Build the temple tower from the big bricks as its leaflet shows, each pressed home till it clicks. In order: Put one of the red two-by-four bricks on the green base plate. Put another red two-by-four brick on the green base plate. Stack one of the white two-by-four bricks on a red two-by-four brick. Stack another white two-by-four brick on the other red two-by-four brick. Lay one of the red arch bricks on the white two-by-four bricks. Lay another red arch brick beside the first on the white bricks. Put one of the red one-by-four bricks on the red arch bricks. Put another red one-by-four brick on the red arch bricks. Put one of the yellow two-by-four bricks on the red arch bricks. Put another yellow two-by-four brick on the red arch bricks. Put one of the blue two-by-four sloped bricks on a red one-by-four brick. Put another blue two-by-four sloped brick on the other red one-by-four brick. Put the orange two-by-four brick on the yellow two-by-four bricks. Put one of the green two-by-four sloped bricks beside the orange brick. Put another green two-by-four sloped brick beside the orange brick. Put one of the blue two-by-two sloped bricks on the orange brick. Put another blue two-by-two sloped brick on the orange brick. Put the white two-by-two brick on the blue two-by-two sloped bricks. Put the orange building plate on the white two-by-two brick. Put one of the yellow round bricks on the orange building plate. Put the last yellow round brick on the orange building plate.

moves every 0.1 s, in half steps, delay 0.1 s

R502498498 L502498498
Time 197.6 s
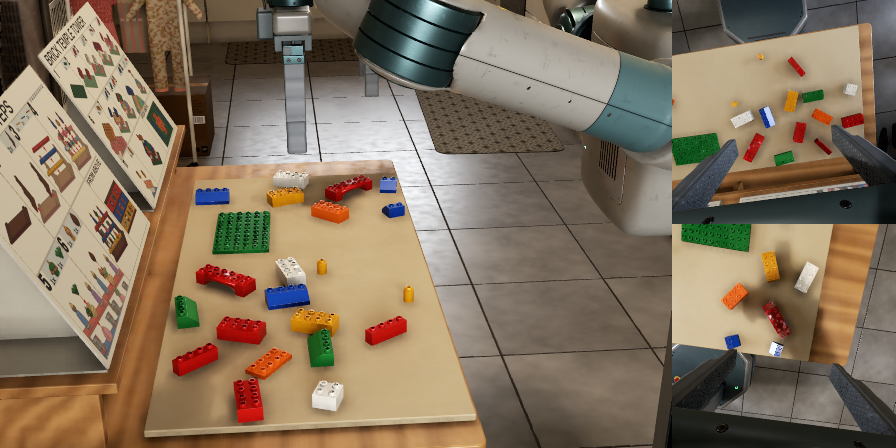C524 R515625681500600500495500600128e587538722 L487605551500600500506500400128e522553475

B500496494
B501485479
B502471461
B502462448
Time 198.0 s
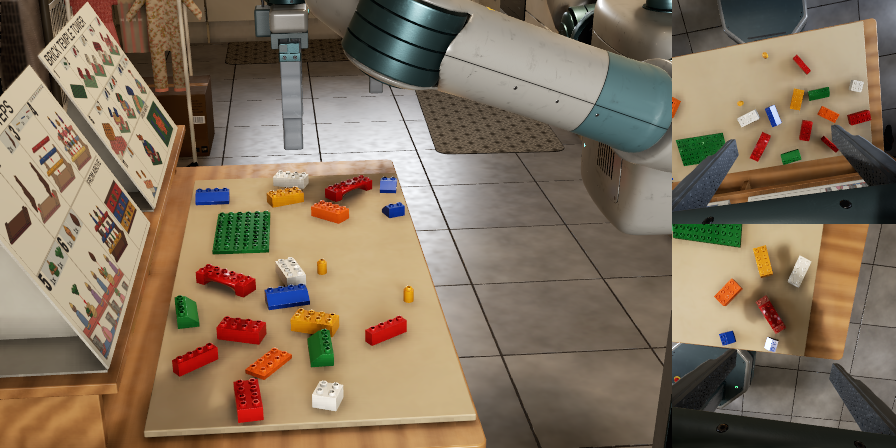C524 R519624687500600501499499600128e591538725 L485605559500600501502501400128e519553480

L503498516 B502459445
R505500505 B502463451
B501474465
B500490484
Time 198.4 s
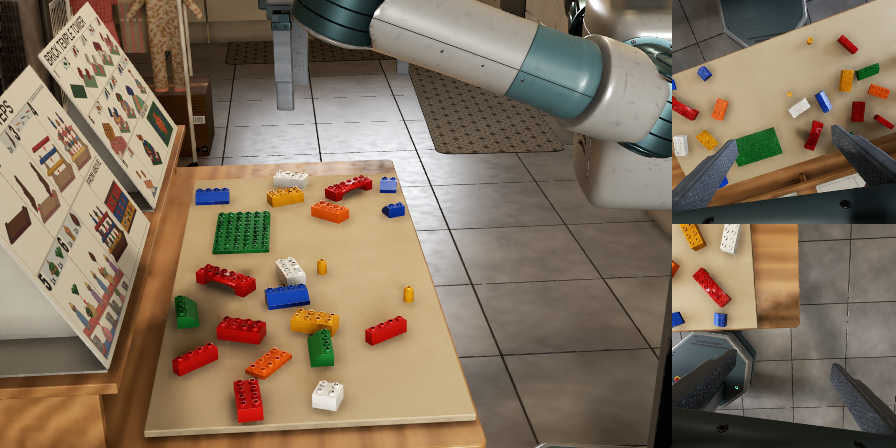C524 R537626723500600499514501599128e613539746 L484605601500600499486499401128e505552514

hold
hold
hold
hold
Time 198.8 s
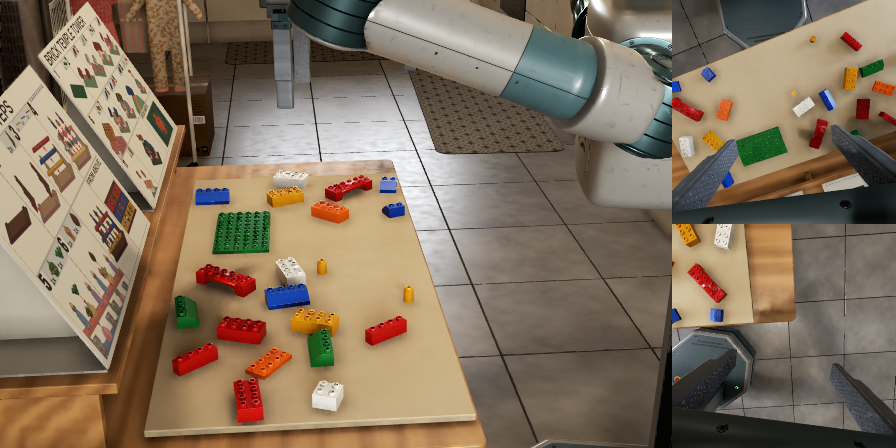C524 R538624721500600501515499599128e617538748 L484605599500600500485500401128e503553519

hold
hold
hold
hold
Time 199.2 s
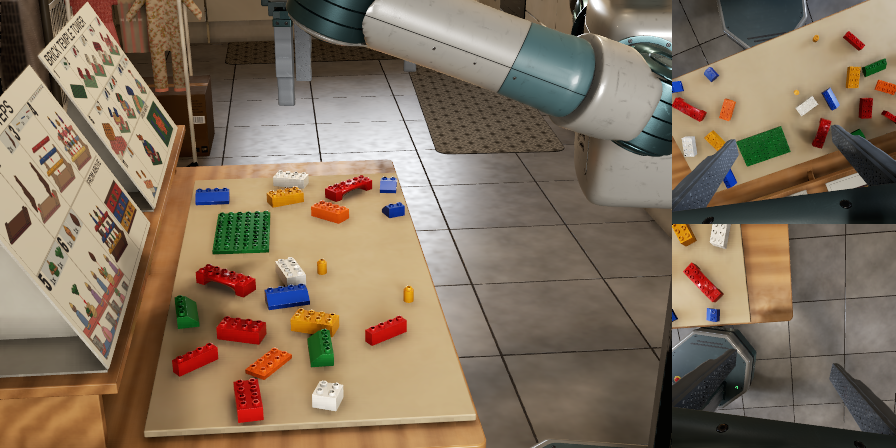C524 R539625724500600500515500599128e618539749 L485605603500600499485499401128e503552521

hold
hold
hold
hold
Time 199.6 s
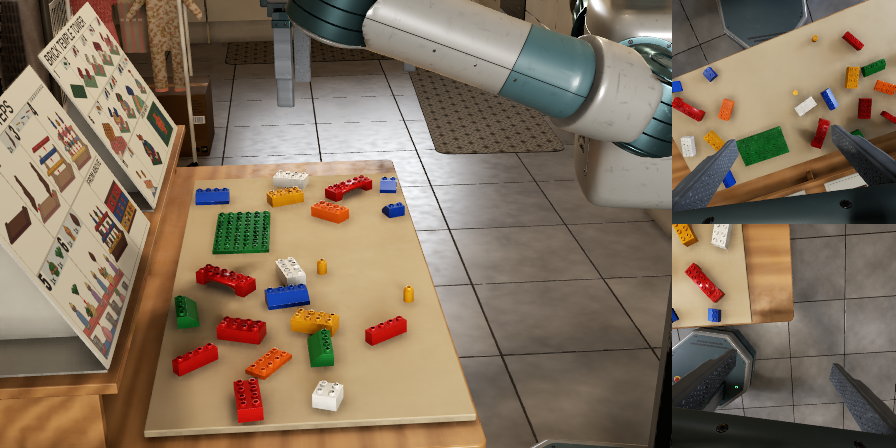C524 R539625723500600500515500599128e618539748 L484605602500600500485500401128e503553520

hold
E500495
E499484
E499475
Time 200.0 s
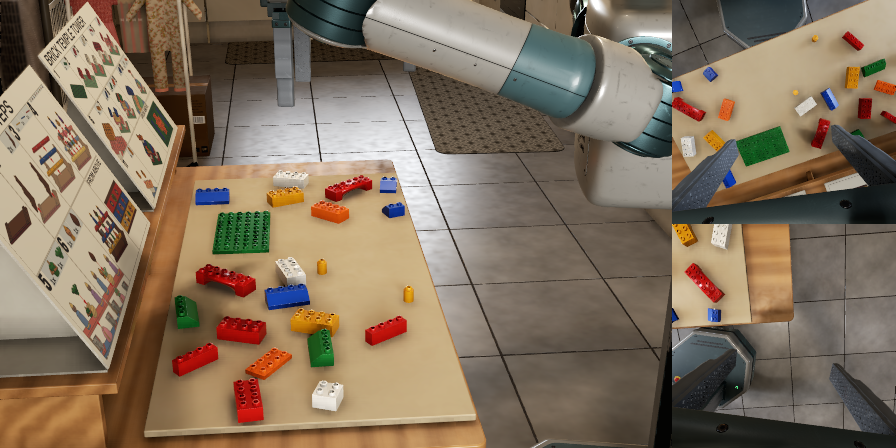C524 R539625723500600500515500599128e618539748 L484605602500600500485500401128e503553520

E499477
hold
hold
hold
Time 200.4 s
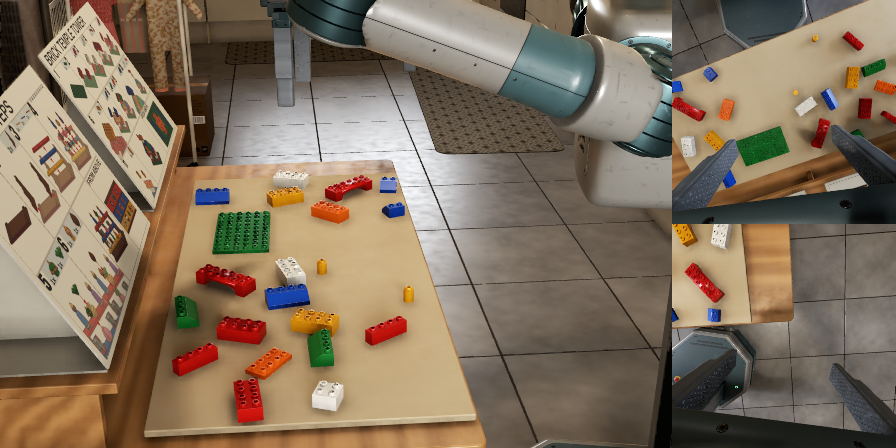C524 R539625723500600500515500599128e618539748 L484605602500600500485500401128e503553520

hold
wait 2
L503510497500500500460
L502524493500500500460
L499540475500498500460
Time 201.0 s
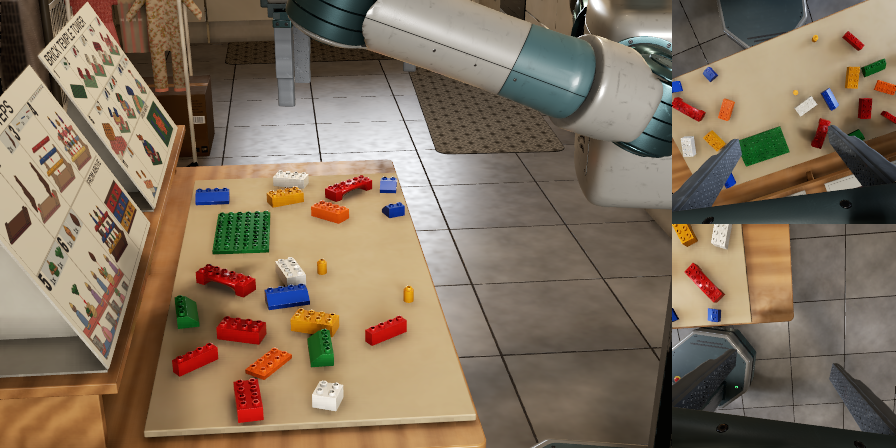C524 R539625723500600500515500599128e618539748 L485606602500600500485500401104e503553520

L495550453500496500486
L491558418500492500500
L488562387500490500500
L486566364500488500500e523548378
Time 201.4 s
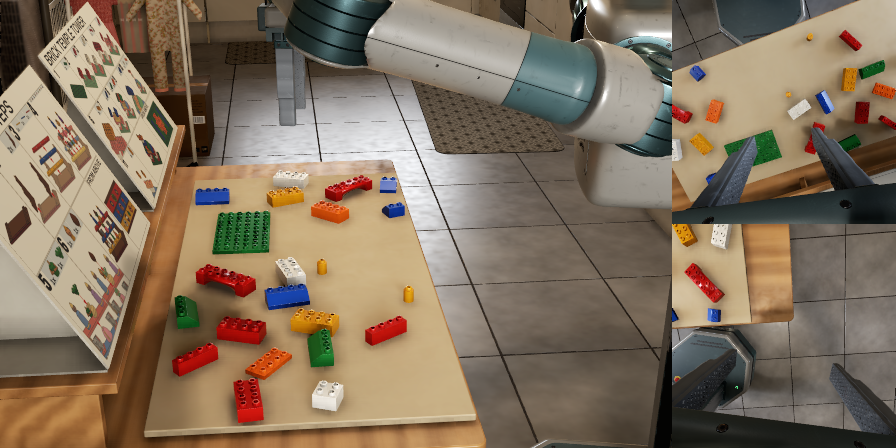C524 R539625723500600500515500599128e618539748 L483615592500600499488499401076e503559510

L484570354500488500500e533550370
L485572352500488500500e540552372
L484574350500486500500e547556374
L484574350500486500500e551558380
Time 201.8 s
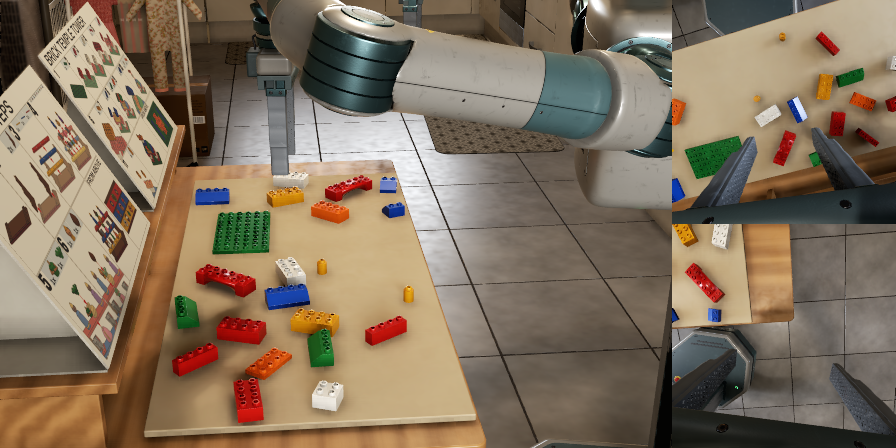C524 R539625723500600500515500599128e618539749 L480627569500600500495500400076e509567489

L484574348500486500500e559556384
L484574348500486500500e564556391
L484574348500486500500e568552398
L484576350500486500500
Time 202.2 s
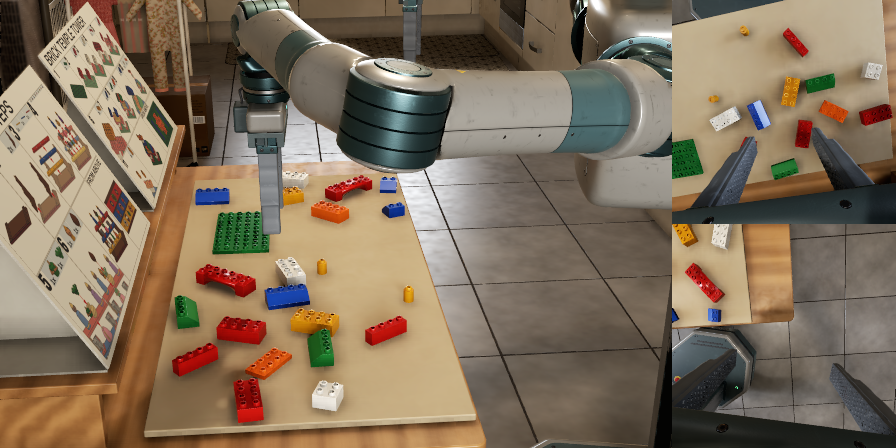C524 R539625723500600500515500599128e618539749 L477638548500600500502500400076e516574474

L484574350498488501500
L484574350498488501500
L484572350498488501500
L483570353498486501500
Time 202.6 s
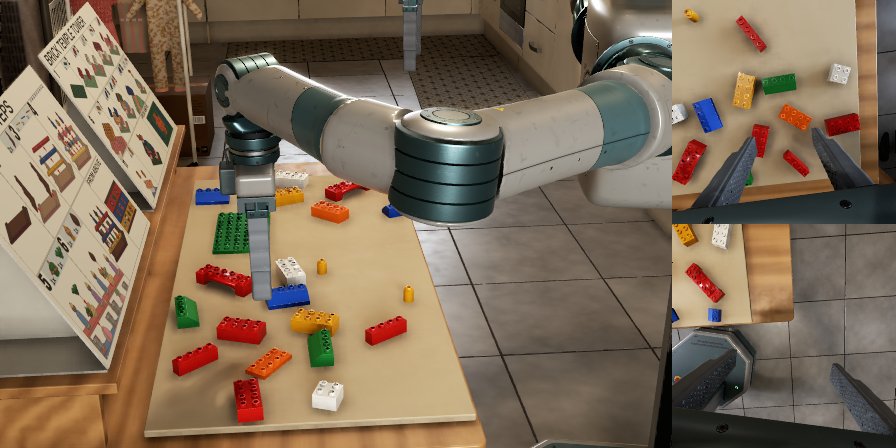C524 R539625723500600500515500599128e618539749 L474651521500600501510500400076e530584457

L485568358498486501500e560530450
L487564381e551526460
L491560407501492502500e535518474
L495552442
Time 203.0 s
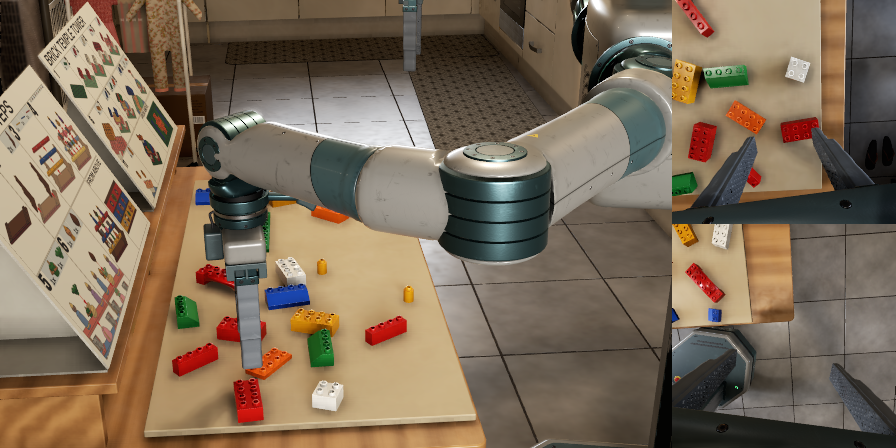C524 R539625723500600500515500599128e618539749 L472662501500600501516500401076e539589449

L499544468
L500528489498498501500
hold
hold
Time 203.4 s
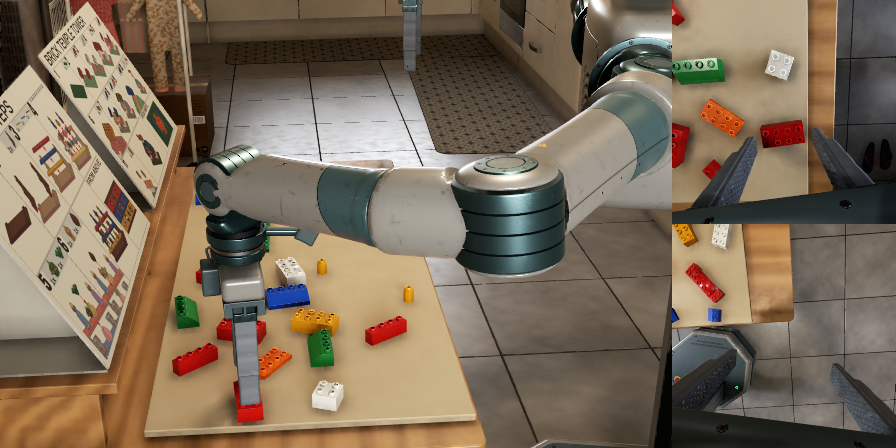C524 R539625723500600500515500599128e618539748 L471668497500600501518500402076e541590448

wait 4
L504496499
hold
hold
hold
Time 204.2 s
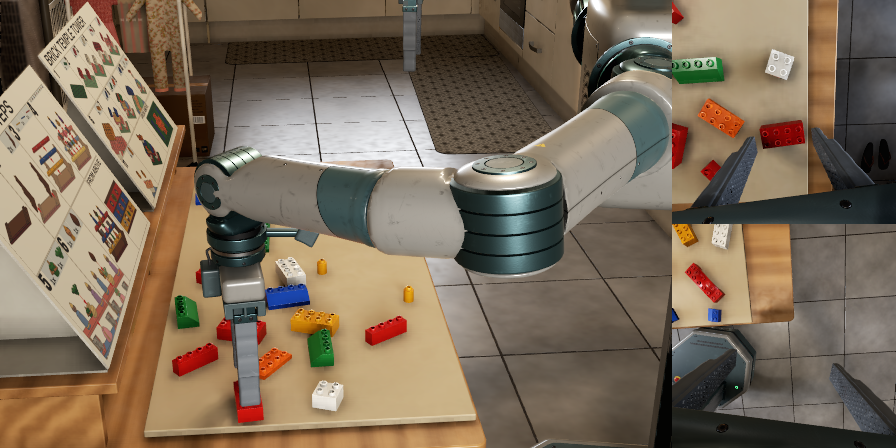C524 R539625723500600500515500599128e618539748 L472668497500600500518500402076e541590448

hold
L501516504
L502532506
L502542506
L501540504
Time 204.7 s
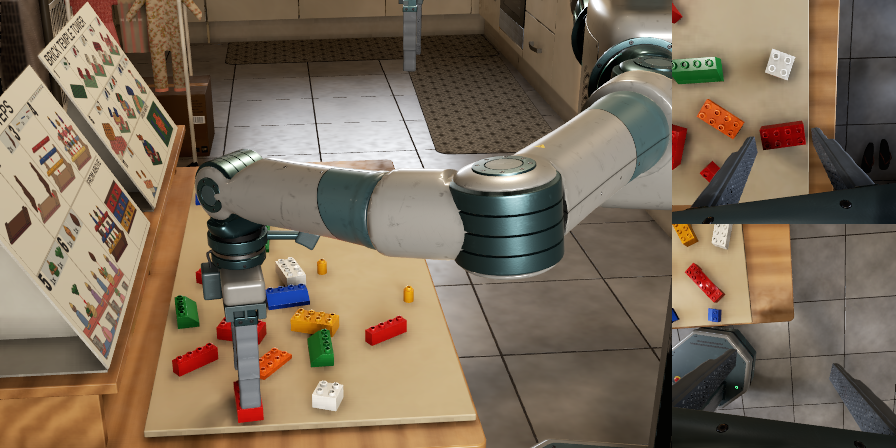C524 R539625723500600500515500599128e618539748 L472670497500600500518500402076e541591449

L501526502
L502514499
hold
hold
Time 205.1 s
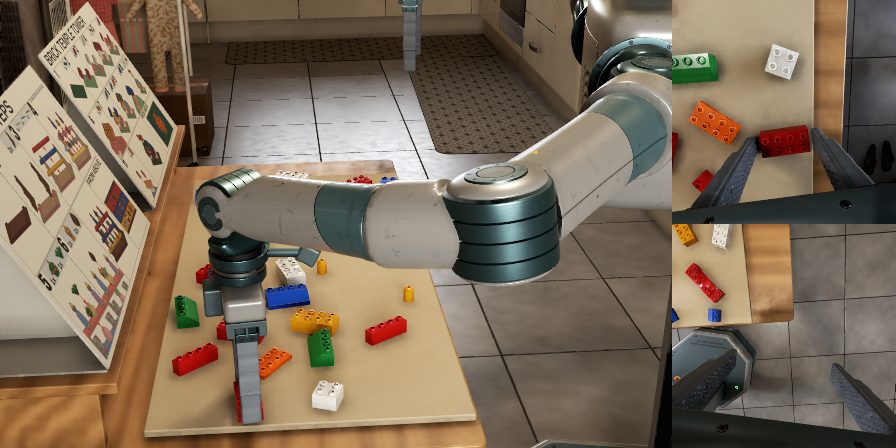C524 R539625723500600500515500599128e618539748 L472675498500600500518500402076e540593449

hold
L502498499500502500472
hold
hold
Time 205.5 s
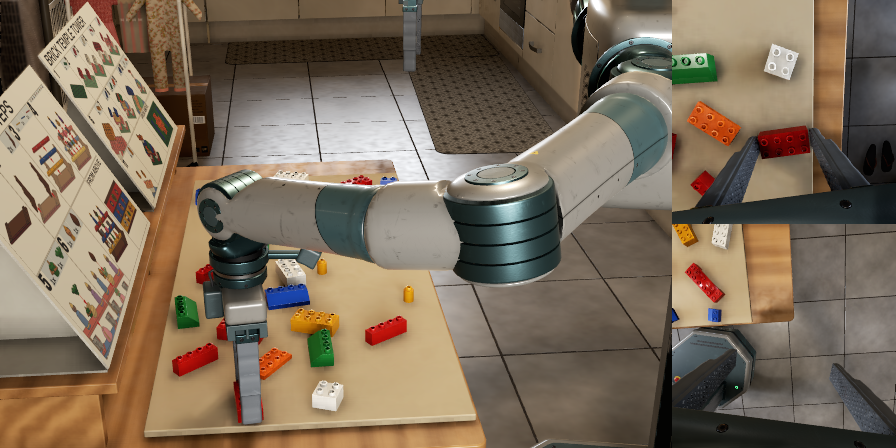C524 R539625723500600500515500599128e618539748 L472675498500600500517500402063e540593449

hold
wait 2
L501482502
L500466506500498500500
L499452526500490500500
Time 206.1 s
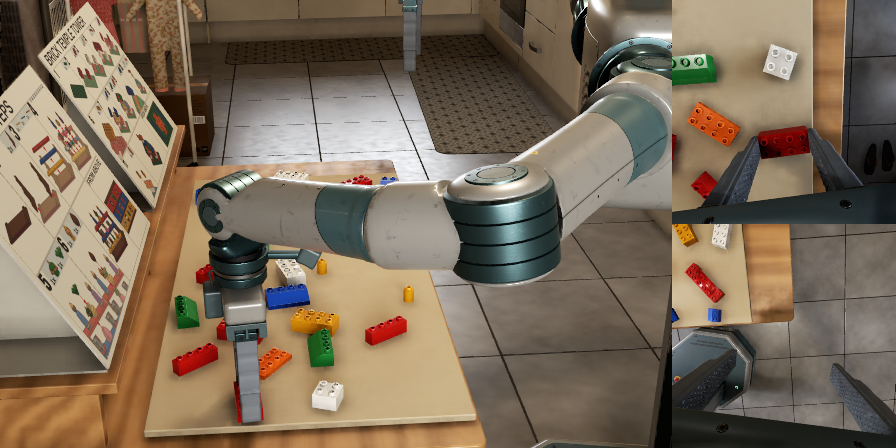C524 R539625723500600500515500599128e618539748 L472675498500600500517500401063e540593449

L497448550500482500500
L491452591500468500500
L489460624500458500500e426480560
L486472651500448500500e413480575
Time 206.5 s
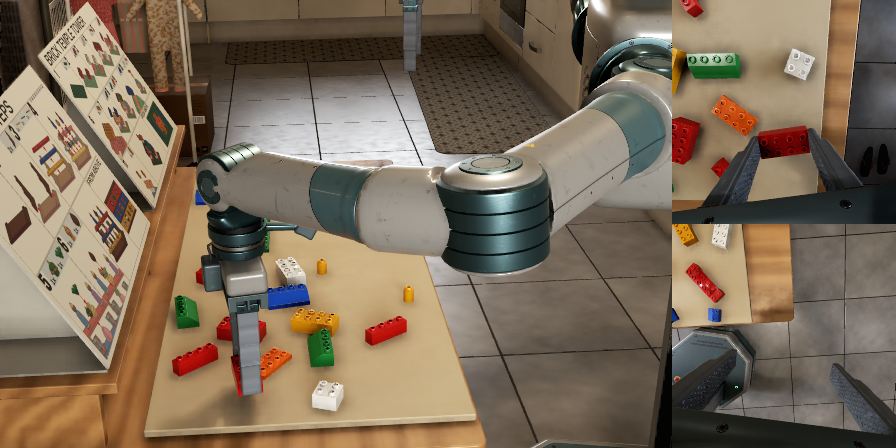C524 R539625723500600500515500599128e618539748 L470667507500600500528500404063e534590454

L486480663500444500500
L486488668502442499500
L485490670503442501500
L485496670503440501500
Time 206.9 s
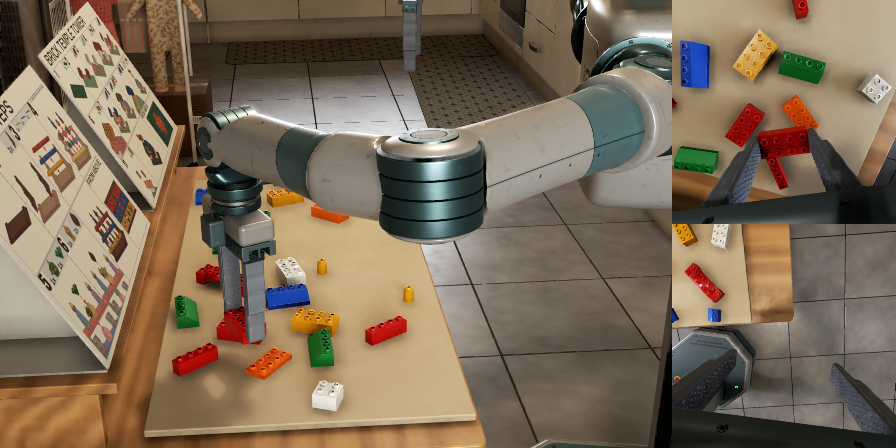C524 R539625723500600500515500599128e618539748 L468664532500600500556499417063e519588468

L485498670501440502500e414494624
L485500670500440500500e416496636
L485502670500442500500e426494639
L485502670503442501500
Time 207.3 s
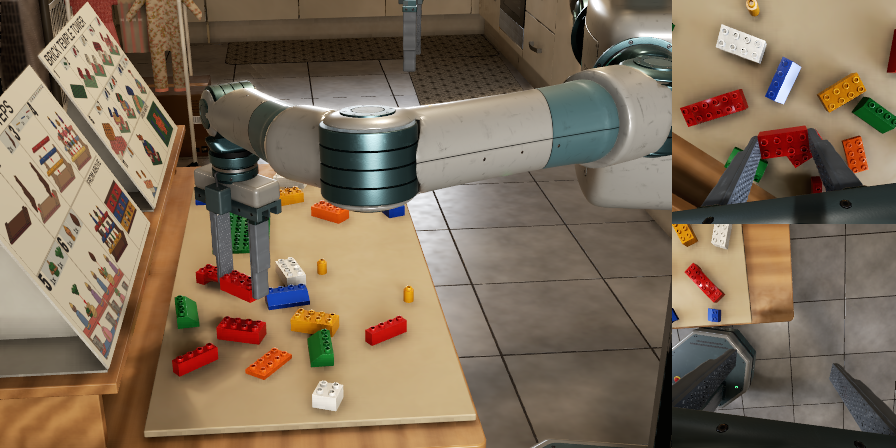C524 R539625723500600500515500599128e618538748 L465664556500600500577500436063e508587483

L485506670503440501500
L484504668503440501500
L484506668501440502500
L485510666501442502500
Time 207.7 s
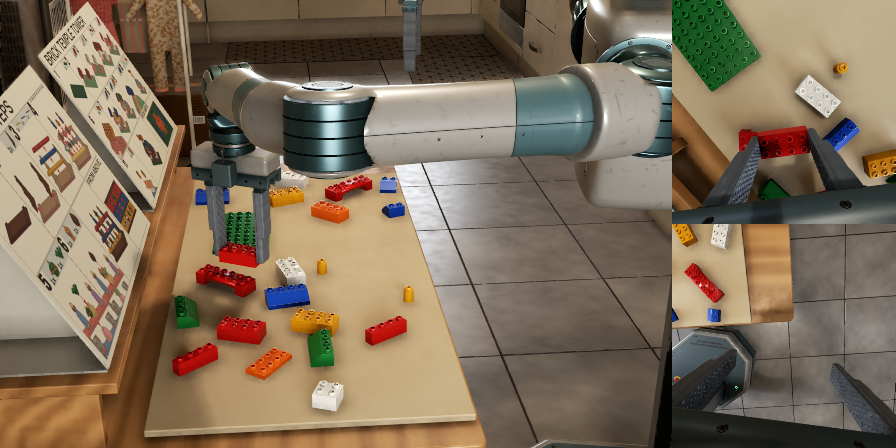C524 R539625723500600500515500599128e618539748 L462665583501600500593499464063e498587507

L487512659501444502500
L488514635503454501500
L492518603503464501500
L495520562501478502500
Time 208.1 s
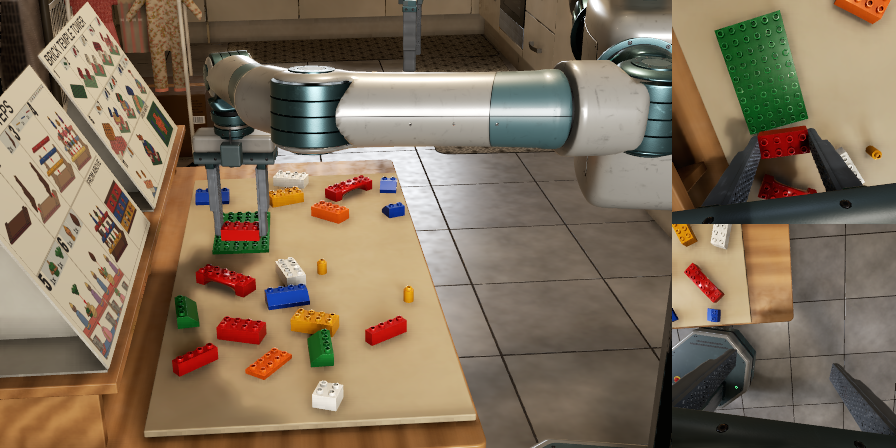C524 R539625723500600500515500599128e618539748 L459667611501600500600499497063e494590536

L499520530501488502500
hold
hold
hold
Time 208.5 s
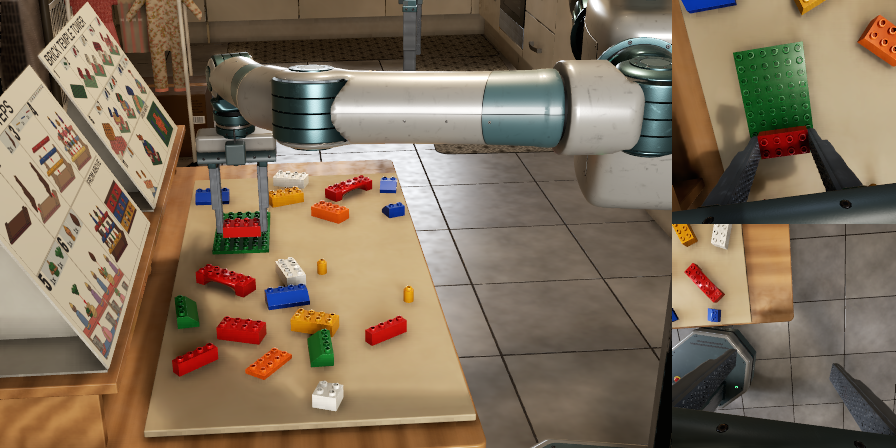C524 R539625723500600500515500599128e618539748 L459670617500600500600500504063e494592540

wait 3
L500498496
hold
hold
L498506494
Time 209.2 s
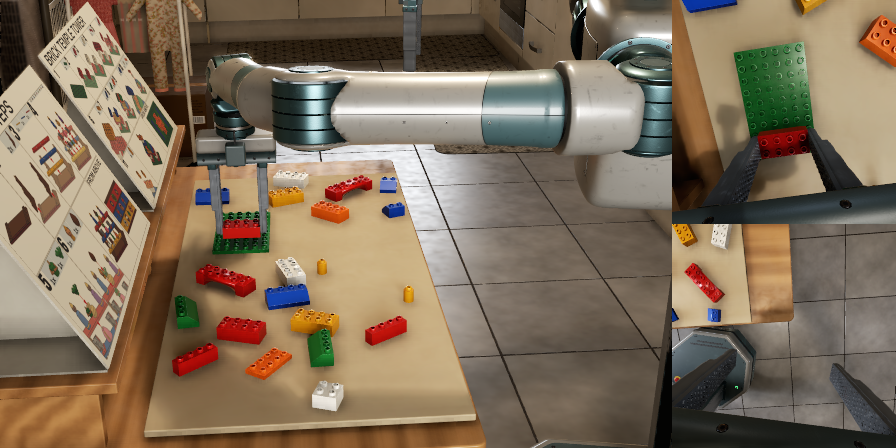C524 R539625723500600500515500599128e618539748 L459670617500600500600500505063e494592540

L496514495
L497516493
L500514494
L503508497
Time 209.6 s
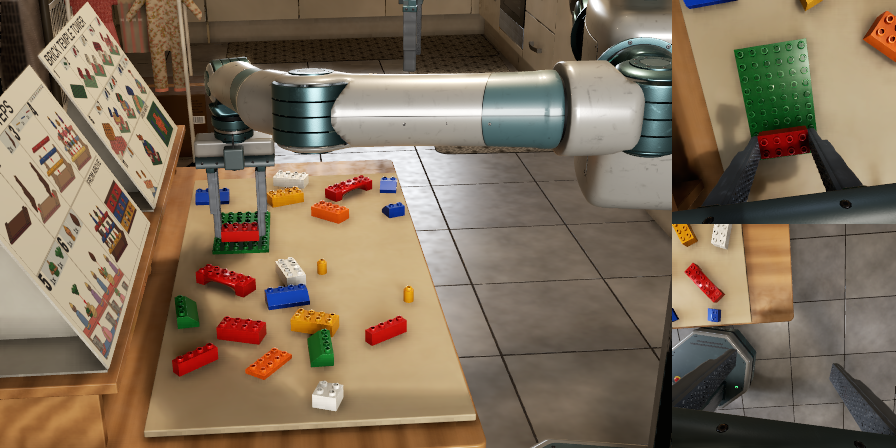C524 R539625723500600500515500599128e618539748 L458672617500600500600500505063e494593540

L506504500
L505502502
L501502504
L498502501
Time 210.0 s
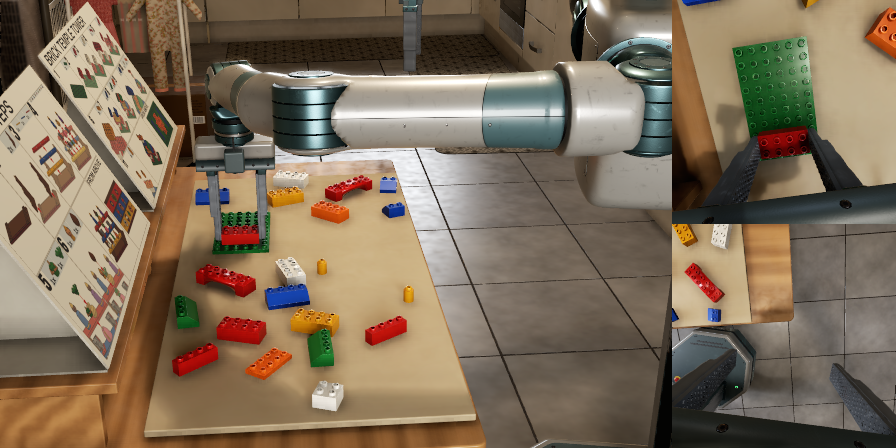C524 R539625723500600500515500599128e618539748 L458673616500600500600500505063e494594540

L499504496
L500512496
L500520496
L501524497
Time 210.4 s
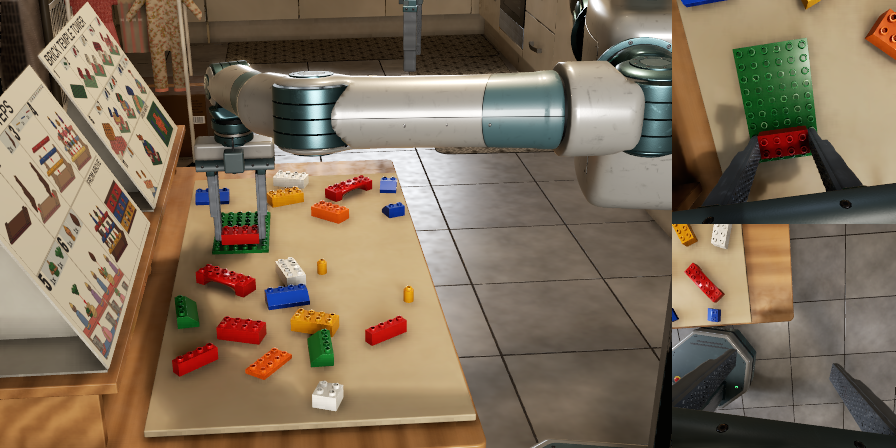C524 R539625723500600500515500599128e618539748 L458673617500600500600500505063e494594540

L501528497
hold
hold
hold
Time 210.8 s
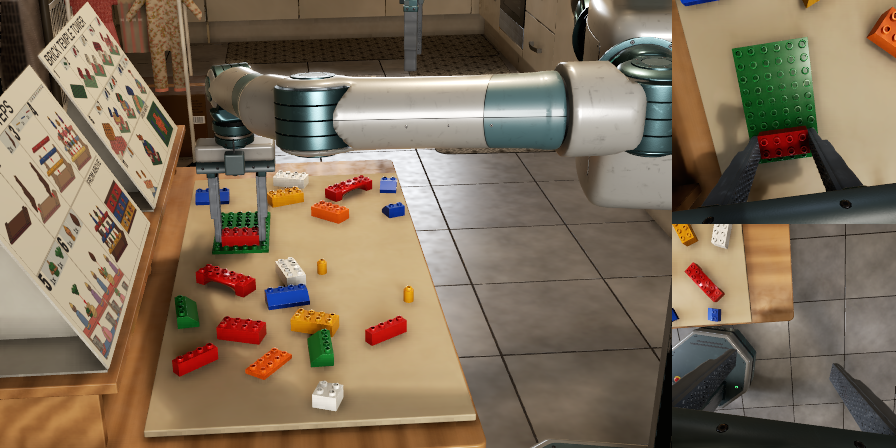C524 R539625723500600500515500599128e618539748 L458674617500600500600500504063e494595540

L502512495
L502502495
L502500495
L502498495500498500513
hold
